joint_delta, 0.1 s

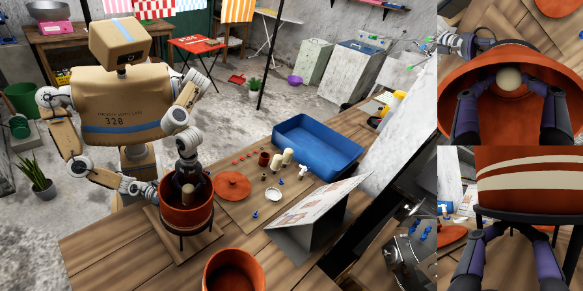R joints 42 -6 -94 58 43 1 139, 485 160 107, 68 71 17, 73 -69 -2, 0, tips 0 -7 145, 0 7 146. L joints 127 -3 -140 59 -63 56 33, 499 174 218, 0 1 -100, 43 90 1, 41, tips 0 27 145, 0 -30 146. Torso joints 459. Base. Camera 1032 44 907, -70 30 -65, 33 94 9

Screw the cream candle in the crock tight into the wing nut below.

R500502500501500501501500t500526484i500464475 L503502497506508501481485t500472489i500544479 B500500500
